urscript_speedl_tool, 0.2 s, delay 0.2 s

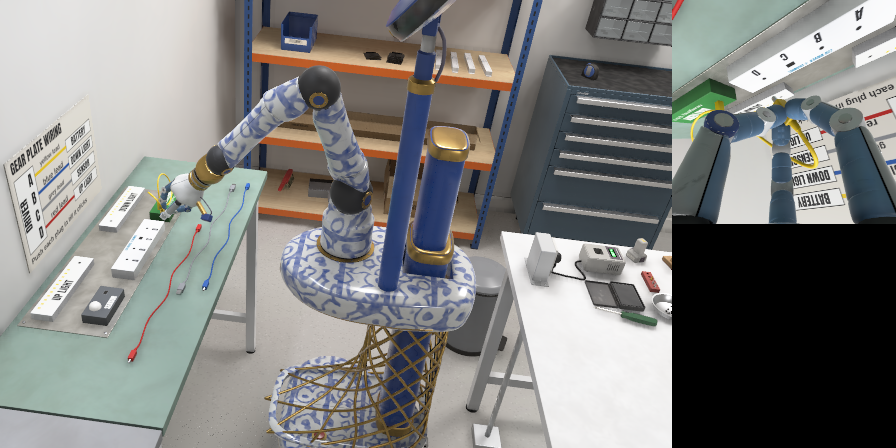R -381 913 1397, -63 76 17, -74 -52 -43, 3, tips 0 -6 143, 11 3 145, -10 3 145. Base. Camera 1895, 5 55 84, 100 -9 0

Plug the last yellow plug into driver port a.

speedl(in_tool([0.101, 0.126, 0.095, -0.04, 0.41, 0.63]), a=5)
rq_move(233)
set_thumb([0.000, 0.000, 0.000])
set_index([0.000, 0.000, 0.000])
set_middle([0.000, 0.005, 0.000])
set_base([0.000, 0.000, 0.00])
